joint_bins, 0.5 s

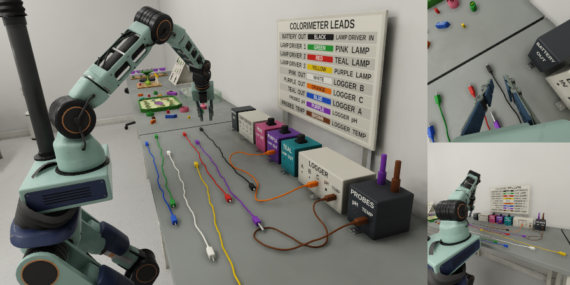R joints -17 48 31 83 -8 30 -33, 535 476 873, 15 48 -87, 96 -29 0, 30. Torso joints 283. Base. Camera 161 -967 1266, 25 91 -33, 95 -29 -7

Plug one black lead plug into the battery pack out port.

118 169 147 78 118 158 84 55 128 128 128 128
